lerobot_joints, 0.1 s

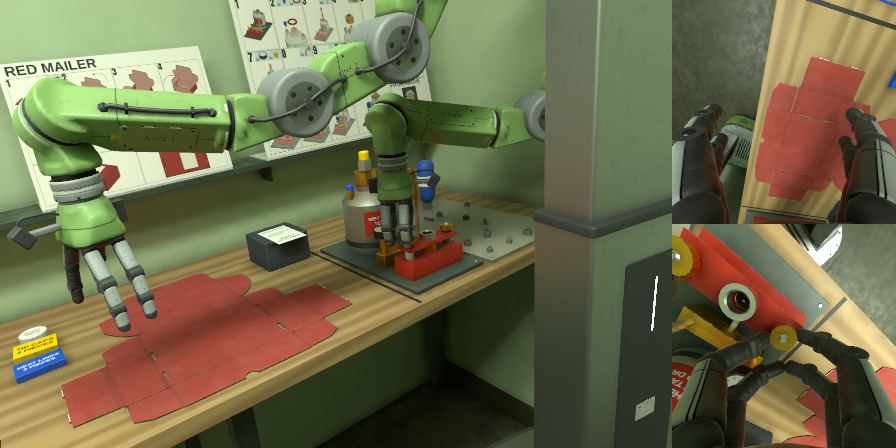R joints -70 7 21 75 133 130 62, 228 218 86, 0 0 -100, -79 62 0, 25, tips 17 -20 147, 18 21 147, -18 8 142, -18 -7 142. L joints 91 34 25 43 135 127 -113, 73 764 179, 0 0 -100, 92 40 0, 126, tips 18 74 147, 18 -74 147, -18 -74 147, -18 74 147. Torso joints 823. Base. Camera -633 701 458, 88 -35 -31, -41 -91 -12
{"right_j1.pos": -70.4, "right_j2.pos": 7.2, "right_j3.pos": 21.2, "right_j4.pos": 74.8, "right_j5.pos": 133.2, "right_j6.pos": 129.5, "right_j7.pos": 61.8, "right_grip.pos": 20, "right_thumb_x.pos": 16.8, "right_thumb_y.pos": -20.3, "right_thumb_z.pos": 146.6, "right_index_x.pos": 18.4, "right_index_y.pos": 20.8, "right_index_z.pos": 146.9, "right_middle_x.pos": -18.4, "right_middle_y.pos": 7.6, "right_middle_z.pos": 141.9, "right_ring_x.pos": -18.4, "right_ring_y.pos": -6.6, "right_ring_z.pos": 141.8, "left_j1.pos": 90.8, "left_j2.pos": 34.3, "left_j3.pos": 24.7, "left_j4.pos": 42.7, "left_j5.pos": 134.9, "left_j6.pos": 127.0, "left_j7.pos": -112.5, "left_grip.pos": 100, "left_thumb_x.pos": 18.4, "left_thumb_y.pos": 74.0, "left_thumb_z.pos": 146.6, "left_index_x.pos": 18.4, "left_index_y.pos": -74.1, "left_index_z.pos": 146.5, "left_middle_x.pos": -18.4, "left_middle_y.pos": -74.1, "left_middle_z.pos": 146.5, "left_ring_x.pos": -18.4, "left_ring_y.pos": 74.1, "left_ring_z.pos": 146.5, "t1.pos": 822.9, "forward.pos": 0.0, "left.pos": 0.0, "turn_left.pos": 0.0}

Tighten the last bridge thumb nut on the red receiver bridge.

{"right_j1.pos": -70.4, "right_j2.pos": 7.3, "right_j3.pos": 21.2, "right_j4.pos": 74.7, "right_j5.pos": 133.3, "right_j6.pos": 129.4, "right_j7.pos": 61.4, "right_grip.pos": 23, "right_thumb_x.pos": 16.8, "right_thumb_y.pos": -23.3, "right_thumb_z.pos": 146.6, "right_index_x.pos": 18.4, "right_index_y.pos": 23.7, "right_index_z.pos": 146.9, "right_middle_x.pos": -18.4, "right_middle_y.pos": 10.6, "right_middle_z.pos": 141.9, "right_ring_x.pos": -18.4, "right_ring_y.pos": -9.6, "right_ring_z.pos": 141.8, "left_j1.pos": 90.8, "left_j2.pos": 34.3, "left_j3.pos": 24.7, "left_j4.pos": 42.7, "left_j5.pos": 134.9, "left_j6.pos": 127.0, "left_j7.pos": -112.6, "left_grip.pos": 100, "left_thumb_x.pos": 18.4, "left_thumb_y.pos": 74.0, "left_thumb_z.pos": 146.6, "left_index_x.pos": 18.4, "left_index_y.pos": -74.1, "left_index_z.pos": 146.5, "left_middle_x.pos": -18.4, "left_middle_y.pos": -74.1, "left_middle_z.pos": 146.5, "left_ring_x.pos": -18.4, "left_ring_y.pos": 74.1, "left_ring_z.pos": 146.5, "t1.pos": 822.9, "forward.pos": 0.0, "left.pos": 0.0, "turn_left.pos": 0.0}
